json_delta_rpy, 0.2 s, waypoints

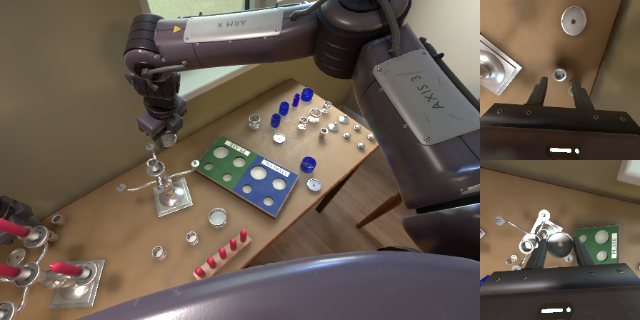R 546 86 1032, 19 17 -97, 68 -73 0, 45. L 437 495 863, 0 0 -100, 88 47 0, 43. Base. Camera 126 -13 1498, 54 -13 -83, -24 -97 0

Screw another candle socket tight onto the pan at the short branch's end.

{"right": {"position": {"x": -1.5, "y": 33.8, "z": 8.0}, "rotation": {"roll": 0.4, "pitch": 0.0, "yaw": 4.1}, "grip": 0.32}, "left": {"position": {"x": -0.4, "y": 3.1, "z": -6.6}, "rotation": {"roll": -0.2, "pitch": 0.1, "yaw": 4.4}}}
